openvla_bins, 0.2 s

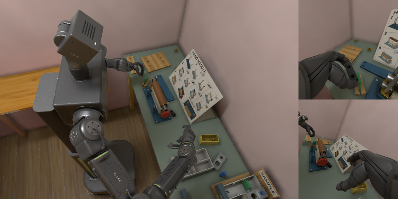R 169 181 1033, -17 16 97, 49 -84 22, 67, tips 13 0 105, 20 79 106, 5 79 106, -8 34 55, -18 33 50. L -53 -197 1403, 52 55 65, -20 82 -54, 44, tips 12 -9 104, 20 -66 105, 6 -66 105, -9 -35 47, -18 -35 42. Base. Camera 2050, 3 -55 -83

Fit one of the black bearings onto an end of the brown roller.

128 128 128 128 128 128 212 128 128 128 128 128 128 128 128 128 128 128 128 128 128 128 138 130 117 127 144 153 94 128 128 128 128 128 128 128 128 128 128 128 128 128 128 128 128 128 128
